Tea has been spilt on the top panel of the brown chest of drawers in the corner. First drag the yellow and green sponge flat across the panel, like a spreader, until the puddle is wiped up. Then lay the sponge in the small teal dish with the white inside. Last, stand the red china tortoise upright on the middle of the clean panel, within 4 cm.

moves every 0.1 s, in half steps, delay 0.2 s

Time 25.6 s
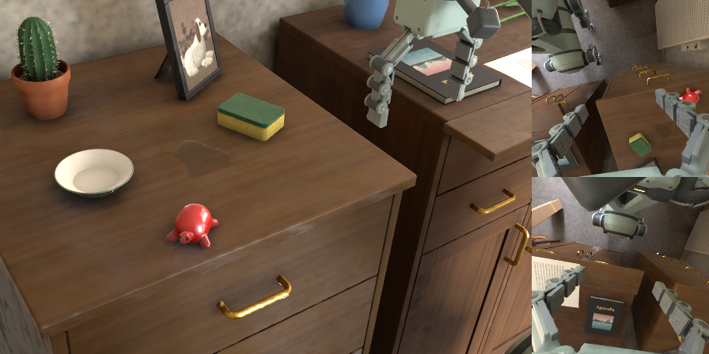C536 R627602485500600500418500443116e706570500 L551602431500600500418500443116e592581368

hold
L492504509501498502500e490504501
L481510524507496505496e474512501
L467520541511492507500e454524502
L453526556515488511496e451524508
L445530565516488513500e452522512
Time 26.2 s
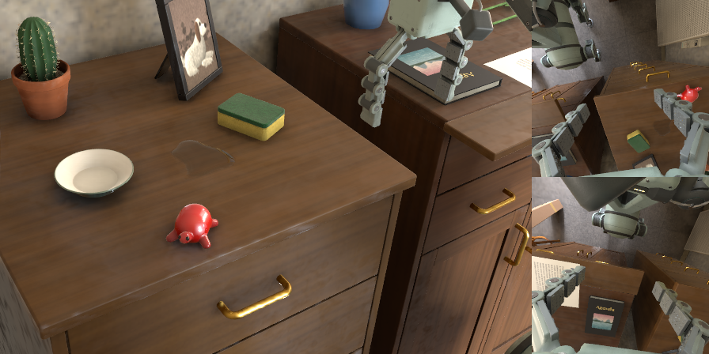C536 R627602485500600500418500443116e706570500 L547604436497600504420500441112e587583368

L445530571517486514496e458520515
L443532572519486516500
L442532574519486516497
L442532574517486517500e474510519
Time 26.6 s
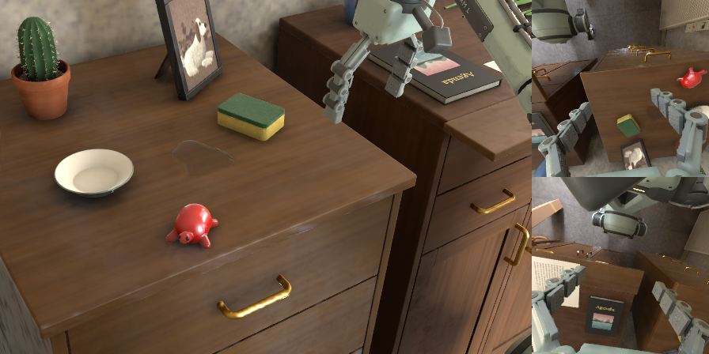C536 R627602485500600500418500443116e706570500 L534612453484597517427500432103e578587372

L442532574518486518497e463520521
L442532574518486518500e463520521
L441532572517486520497
L442532574517486520500
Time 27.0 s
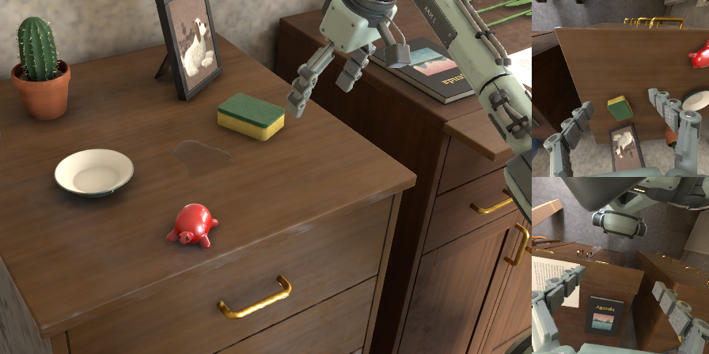C536 R627602485500600500418500443116e706570500 L521619469470592526435500424098e571590378

L443532572516486518497
L445530568514486520500e480504538
L448528566514488520500e472516538
L457524555511492516500e475516532
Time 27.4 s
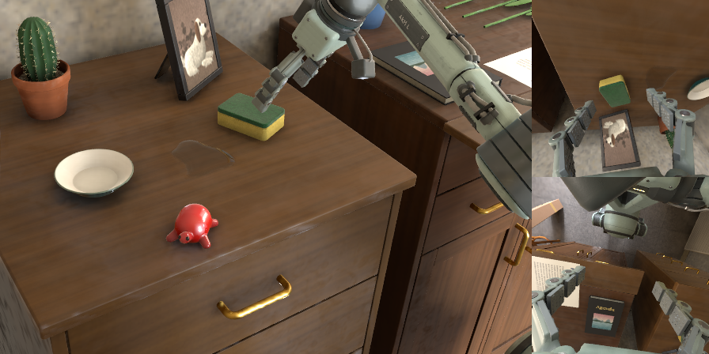C536 R627602485500600500418500443116e706570500 L509626484455584530444500417093e567590387

L469516537508494512500
L484508521505496506500
L494502508503498503500
L498500501
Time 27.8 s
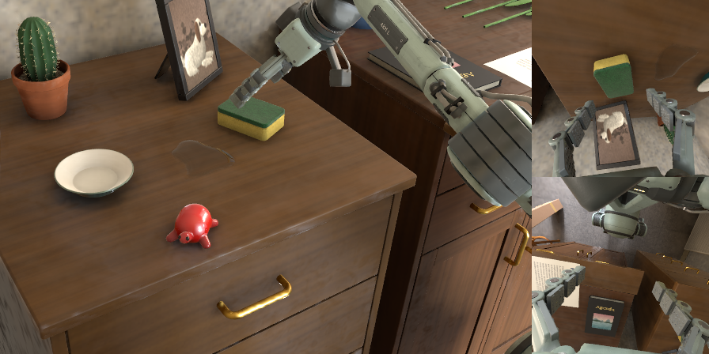C536 R627602485500600500418500443116e706570500 L503629491448579532447500415093e564591393

hold
hold
L500506500
L500514500
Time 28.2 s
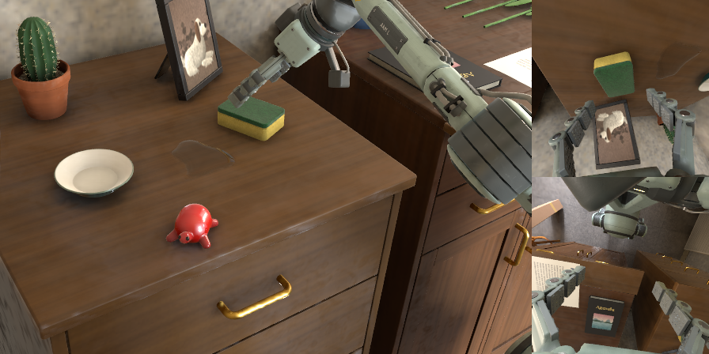C536 R627602485500600500418500443116e706570500 L503629492448579532447500415093e564591393

L498524501
L498532501
L500534500
L500532500
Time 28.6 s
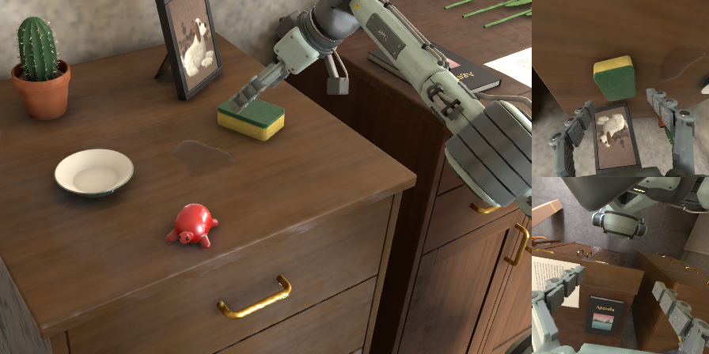C536 R627602485500600500418500443116e706570500 L503634492448579532447500415093e563592392

L500526500
L500518500
L500510500
hold
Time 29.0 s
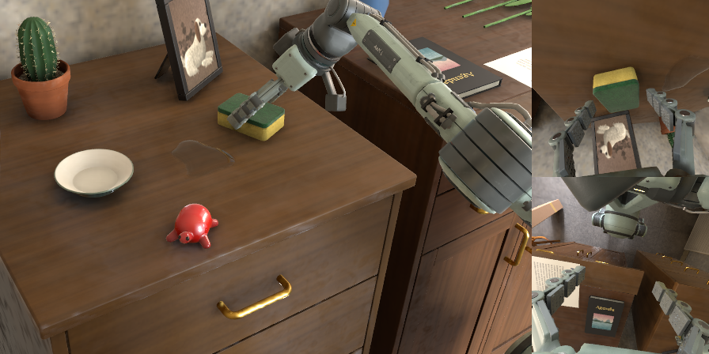C536 R627602485500600500418500443116e706570500 L503640492448579532447500415093e562594391

hold
L500500500500500500460
L500500500500500500460
L500500500500500500460
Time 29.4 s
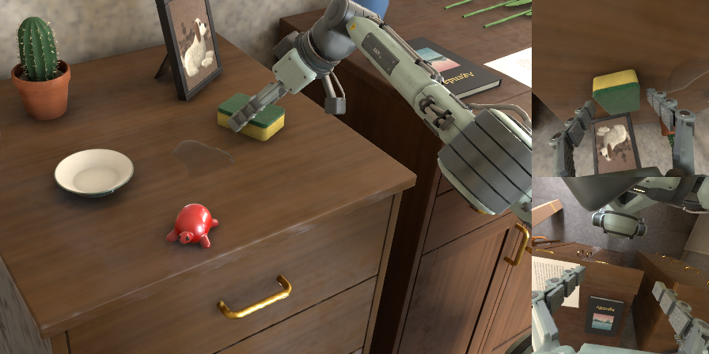C536 R627602485500600500418500443116e706570500 L503640492448579532447500415093e562594391

hold
L500500500500500500460
L500500500500500500464
hold
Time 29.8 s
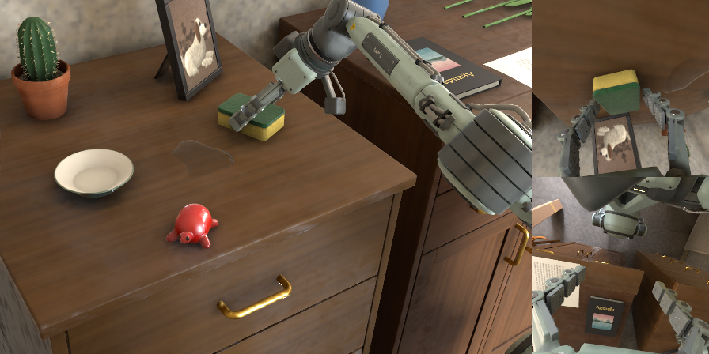C536 R627602485500600500418500443116e706570500 L503640492448579532447500415068e562594391

hold
hold
hold
hold
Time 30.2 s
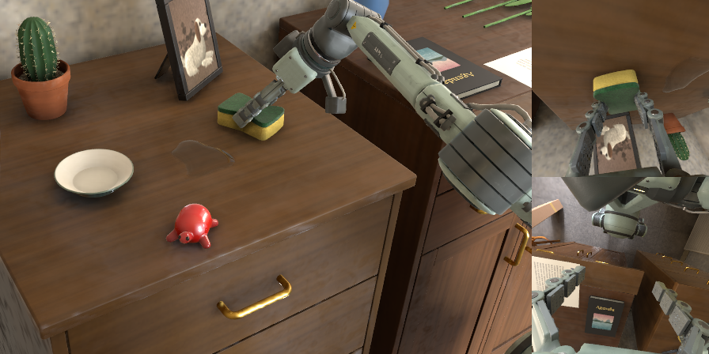C536 R627602485500600500418500443116e706570500 L503640492447579532447500415047e562594391

hold
L496498483500506500500
L493496464500512500500
L487498445500518500500
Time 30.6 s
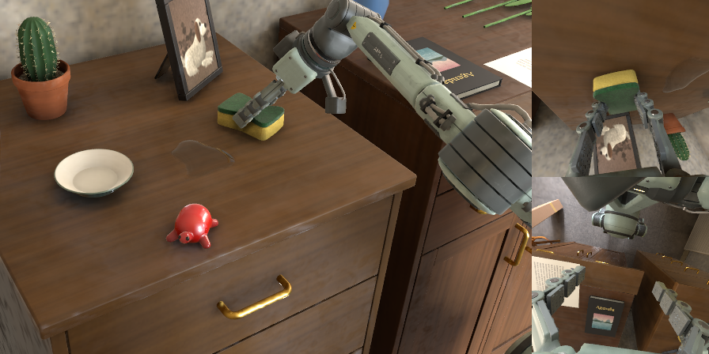C536 R627602485500600500418500443116e706570500 L502640489448579534445500417047e562595390

L484500435500520500500
L478506434500516500500
L472510440499510498500
L463510445499504498500
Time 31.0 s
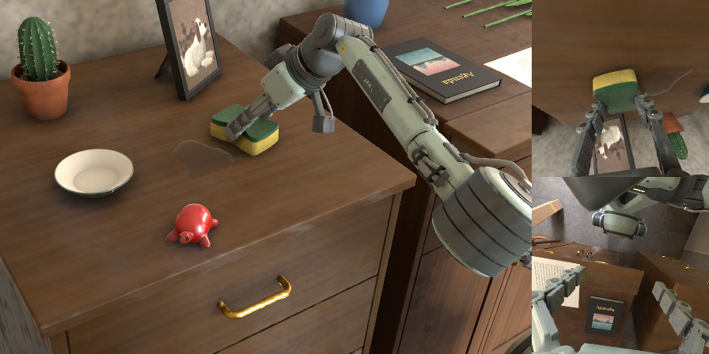C536 R627602485500600500418500443116e706570500 L499640477453578541435500424047e559605375

L457508447
L453506448
L451506449497500500500
L450504448
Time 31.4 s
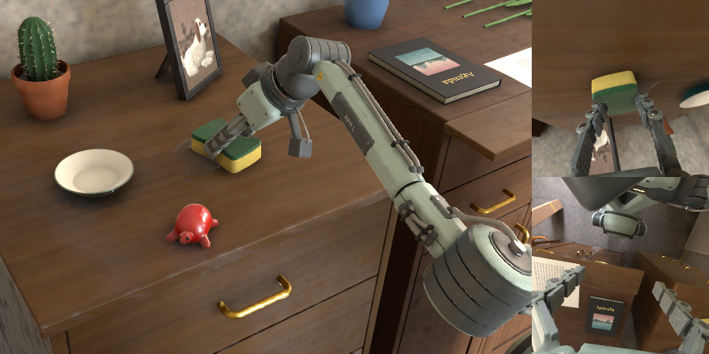C536 R627602485500600500418500443116e706570500 L491640466454578542433501426047e557614367

L451504452
L450504469
L450504488
L455504512
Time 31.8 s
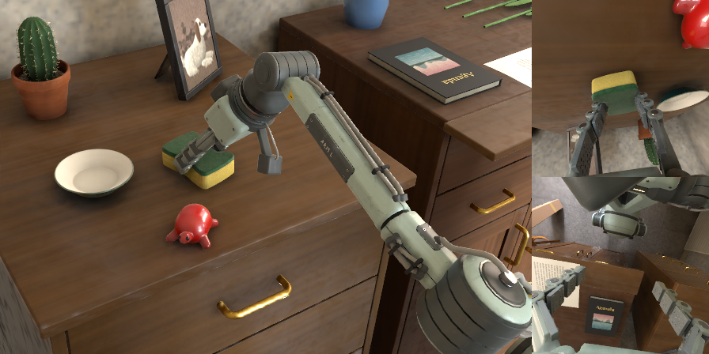C536 R627602485500600500418500443116e706570500 L480640457455579542433501426047e556619366

L464504531
L487504546
L507504552
L528504555
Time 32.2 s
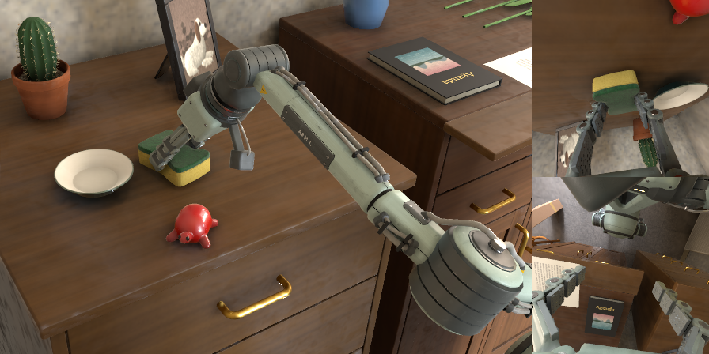C536 R627602485500600500418500443116e706570500 L475641463454579541433500426047e555613373

L540504556
L543502553
L540504547
L531504536
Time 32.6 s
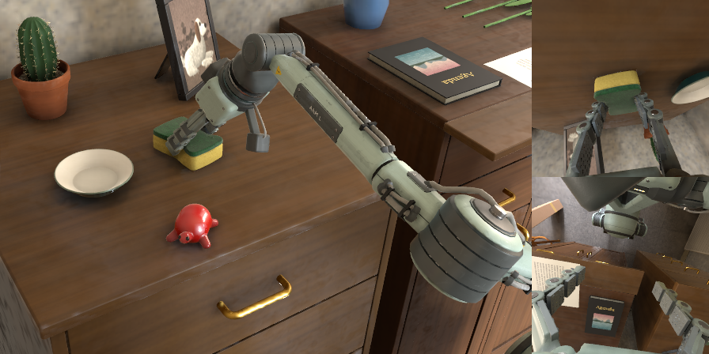C536 R627602485500600500418500443116e706570500 L481641473454579541433499425047e555608378

L522504526
L511504516
hold
hold
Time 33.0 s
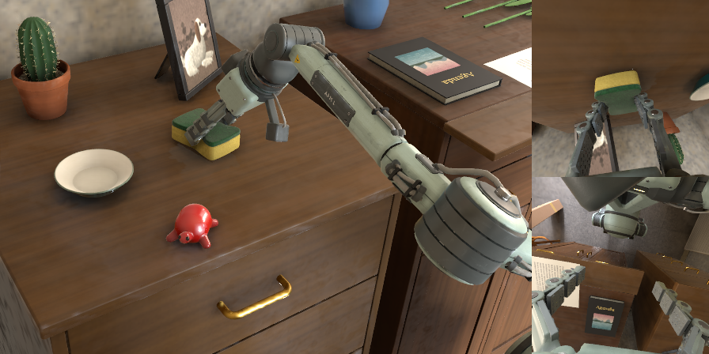C536 R627602485500600500418500443116e706570500 L486641478454579541433499425047e556606380

hold
L492494494502502499500
L479484484502504499500
L464472470500506500500
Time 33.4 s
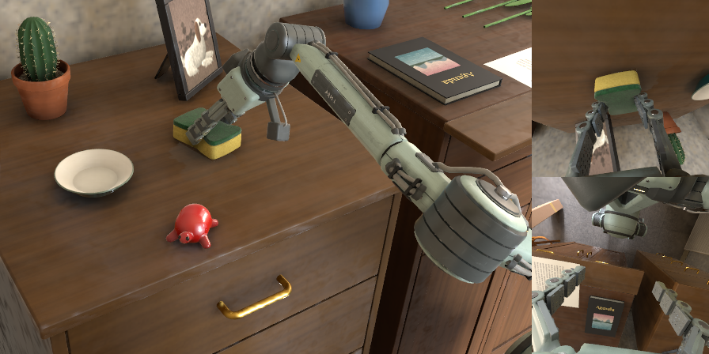C536 R627602485500600500418500443116e706570500 L485640477454579542433500426047e556607379

L455462462500508500500
L448460455500510500500
L443468449500510500500
L436480444500512500500
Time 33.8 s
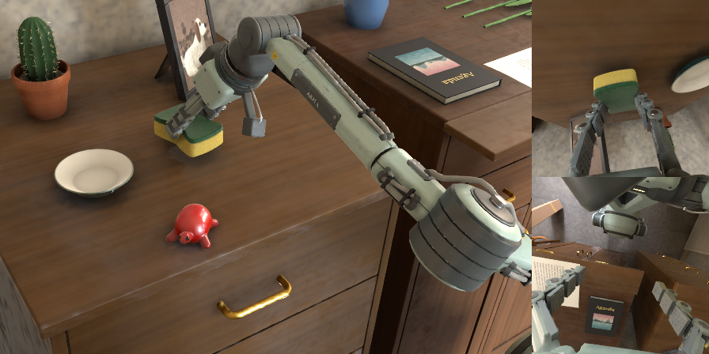C536 R627602485500600500418500443116e706570500 L475632468458579545428500431047e555609379

L431488441498512501500
L428496438498512501500
L429500439501512502500
L439506447501512502500
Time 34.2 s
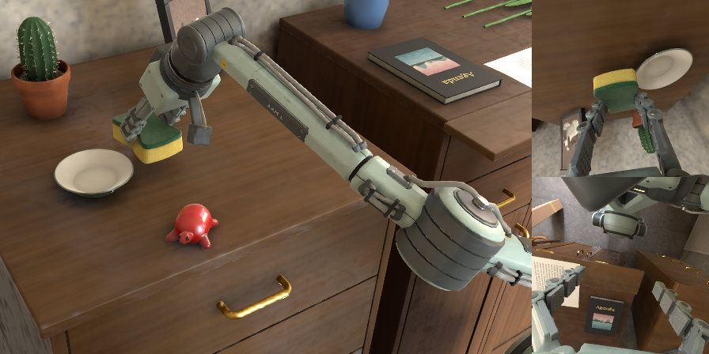C536 R627602485500600500418500443116e706570500 L460630454463579549421501439047e552611383

L449512456498508501500
L465516472498504501500
L480520486
L491518492
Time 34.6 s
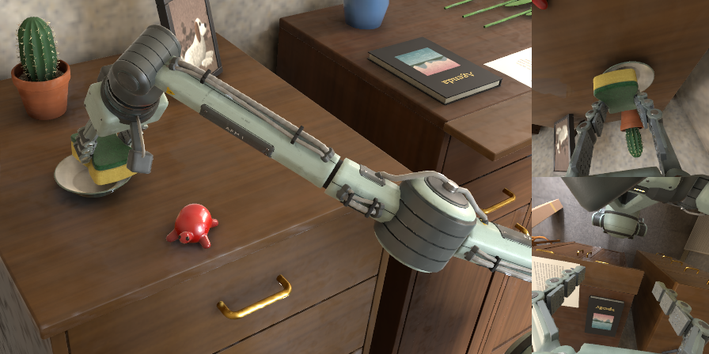C536 R627602485500600500418500443116e706570500 L451632446466579551418501443047e548614392

L496512495
hold
L497504500
hold
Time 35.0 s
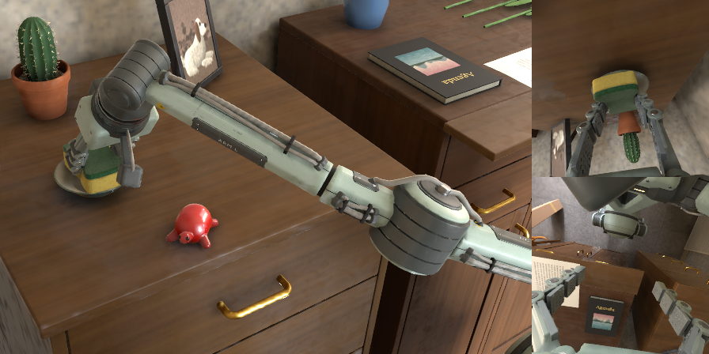C536 R627602485500600500418500443116e706570500 L450635445465579551418500443047e547615391

hold
L500500500500500500533
hold
hold
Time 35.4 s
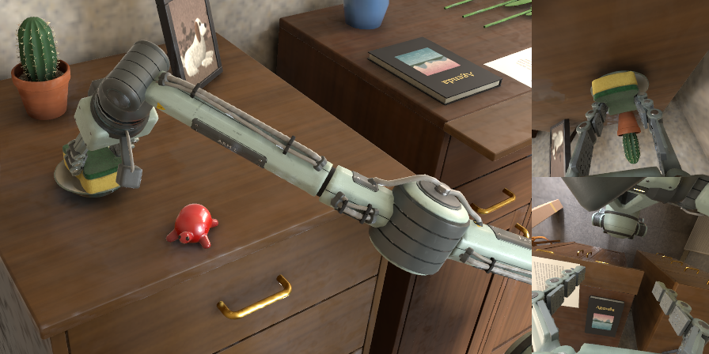C536 R627602485500600500418500443116e706570500 L449635445465579551418500443047e547616392

hold
hold
hold
hold
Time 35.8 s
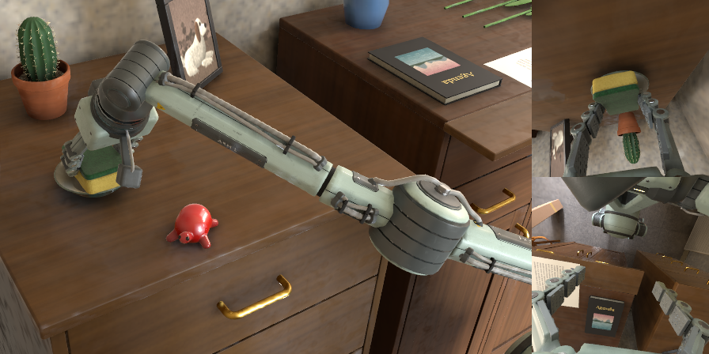C536 R627602485500600500418500443116e706570500 L449635445465579551418500443068e547616392

L500500500
hold
hold
L505486493
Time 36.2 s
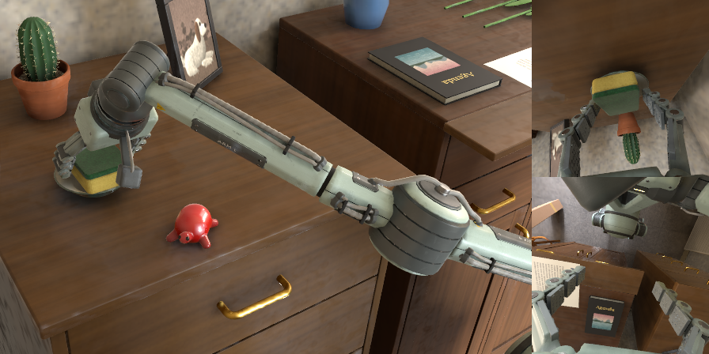C536 R627602485500600500418500443116e706570500 L449635445465579551418500443080e547616392

L510472487
L517460480500502500500
L522458476498506501500
L529466472497514500500
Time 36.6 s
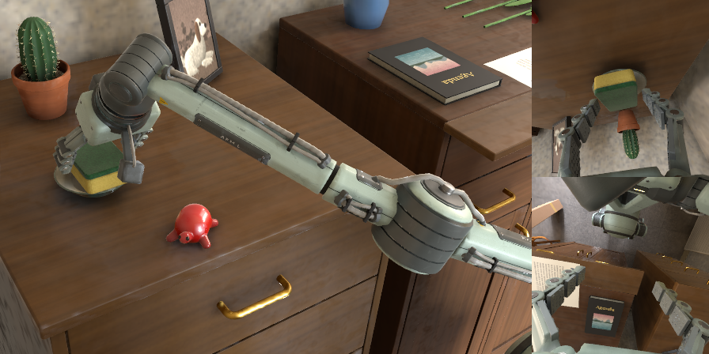C536 R627602485500600500418500443116e706570500 L452629442466579551417500444080e549614391

L536480472497522497500
L543494474496528495500
L546504474495532497500
L548510472493534498500
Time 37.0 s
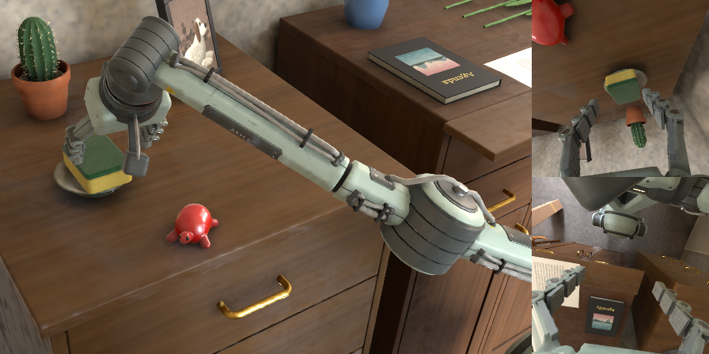C536 R627602485500600500418500443116e706570500 L459625437474580554410500457080e550612388

L548510472493536498500
L549510474495536497500
L547510475495536497500
L549508474493536498500
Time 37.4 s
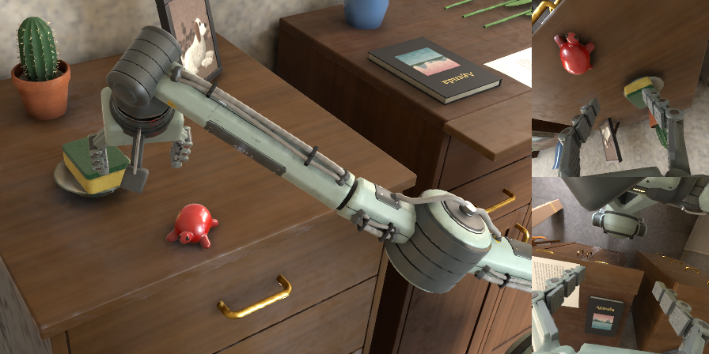C536 R627602485500600500418500443116e706570500 L469627431489583555402500482080e551614382

L549508474493534498503
L546508477494532500503
L540508479494530500503
L530508482494522500503
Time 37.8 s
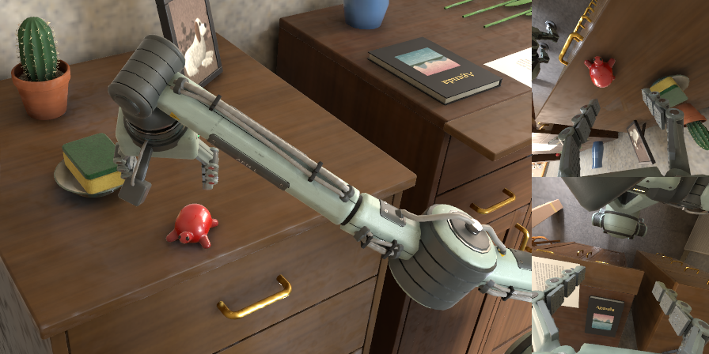C536 R627602485500600500418500443116e706570500 L481628425505585552401499510080e551616378

L522504489496516498500
L512502495
hold
L500500500500500500500
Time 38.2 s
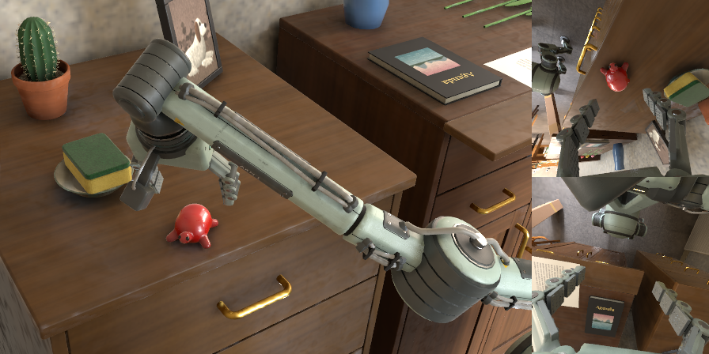C536 R627602485500600500418500443116e706570500 L484629423510587549402500520083e552617376

L500500500
hold
hold
hold
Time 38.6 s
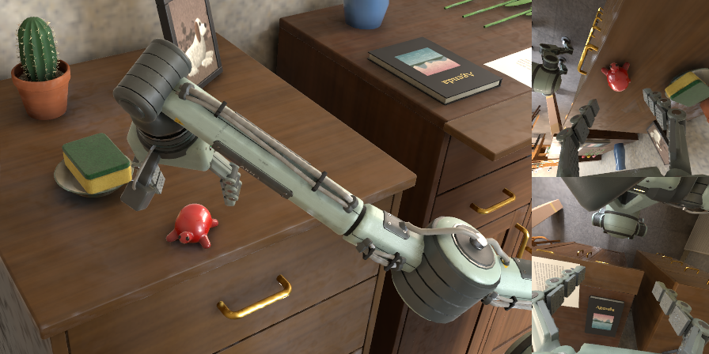C536 R627602485500600500418500443116e706570500 L484629423510587549402500520083e552617376

hold
L500510500
L500520500
L499530498
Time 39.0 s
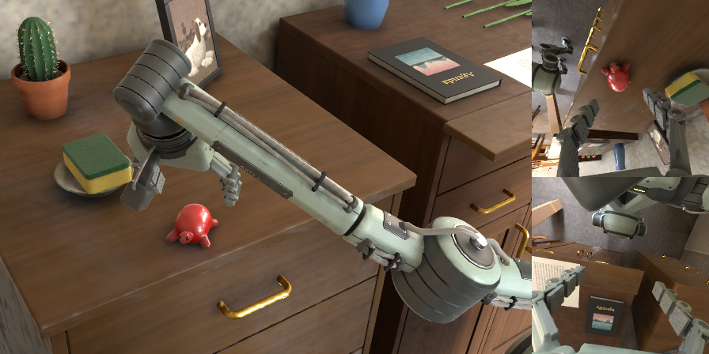C536 R627602485500600500418500443116e706570500 L485631423510587549402500520083e552617376

L499536498
L500536500
L500530500
L500522500
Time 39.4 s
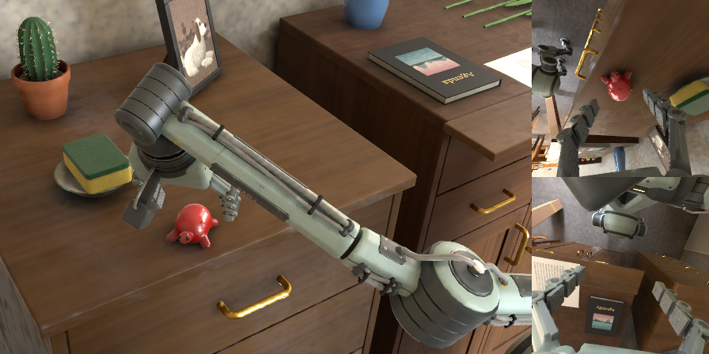C536 R627602485500600500418500443116e706570500 L484638423510587549402500520083e551623371

L500516500
hold
hold
L500500500500500500460
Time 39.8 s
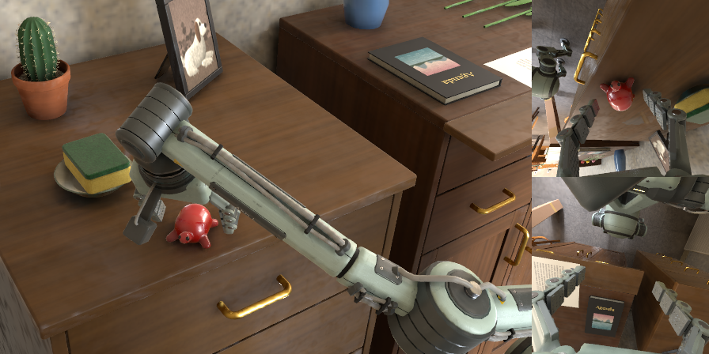C536 R627602485500600500418500443116e706570500 L484641423510587549402500520083e551626369

L500500500500500500460
L500500500500500500460
L500500500500500500460
L500500500500500500460
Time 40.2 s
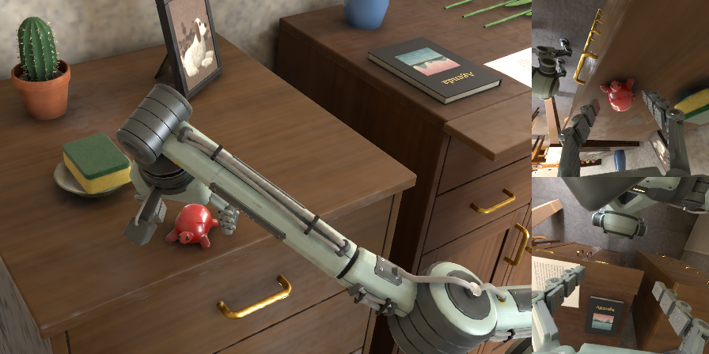C536 R627602485500600500418500443116e706570500 L484641423510587549402500520064e551626369

L500500500500500500460
L500500500500500500490
L500500500500500500490
L500498500500500500490
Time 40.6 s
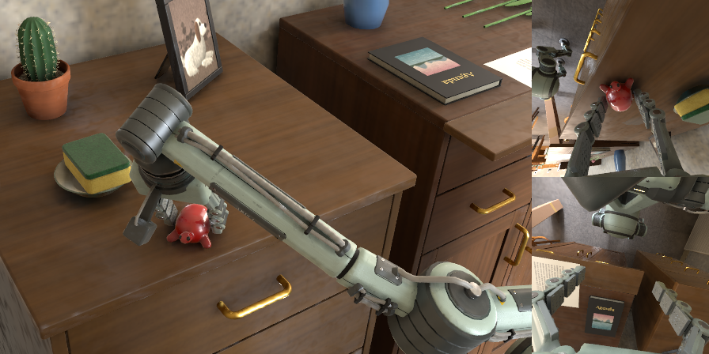C536 R627602485500600500418500443116e706570500 L484641423510587549402500520051e551626369

L500492500
L500486500
L500478500
L500474500
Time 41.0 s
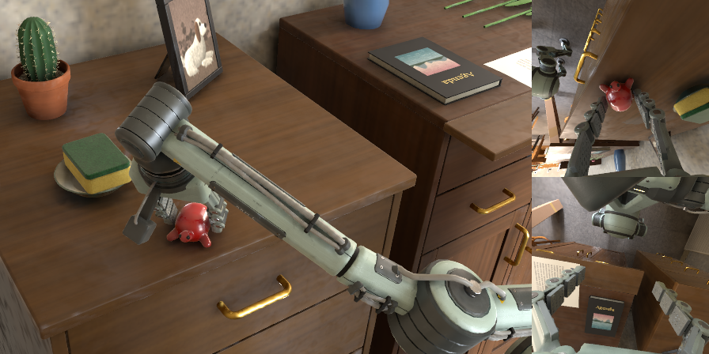C536 R627602485500600500418500443116e706570500 L484639423510586549402500520051e551625370

L500478500
L500484500
L500492500
hold
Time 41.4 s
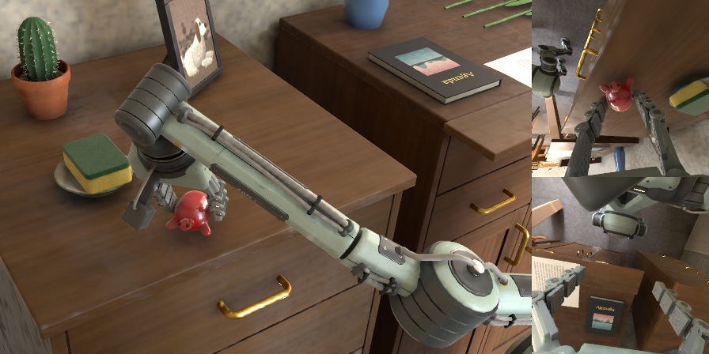C536 R627602485500600500418500443116e706570500 L484635422510587549402500520051e551621373

hold
L497498518500494500500
L493498541500488500500
L488498566500482500500
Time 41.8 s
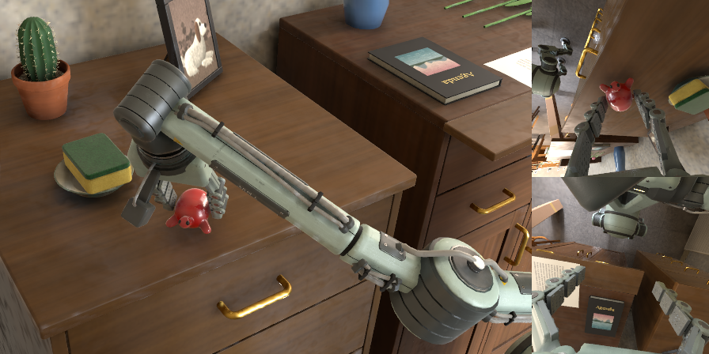C536 R627602485500600500418500443116e706570500 L484635424509586549402500518051e551621373

L484496582500476500500
L483496591500474500500
L481494595501472502500
L477496593501472502500
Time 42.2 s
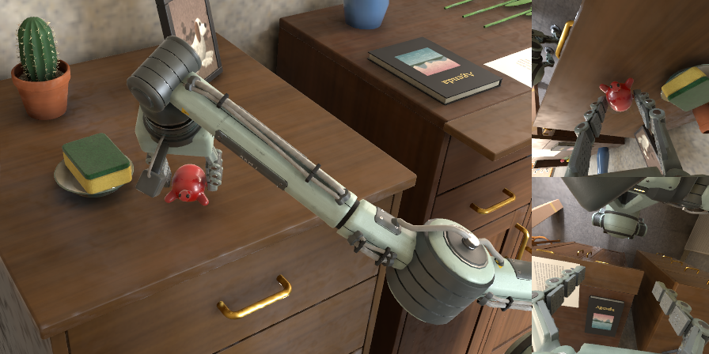C536 R627602485500600500418500443116e706570500 L481634441501587549400501502051e550617379

L474498593501472502500
L467500591501470502500
L461502589501470502500
L457506585501470502500
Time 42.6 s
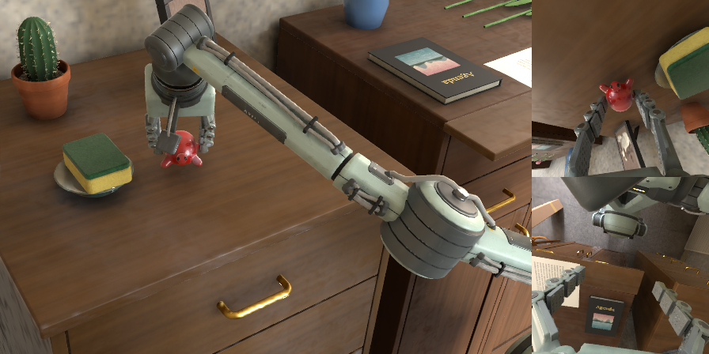C536 R627602485500600500418500443116e706570500 L475634461491587548402500480051e549612392

L459508578501472502500
L467512563501478502500
L475516548501484502500
L484518527
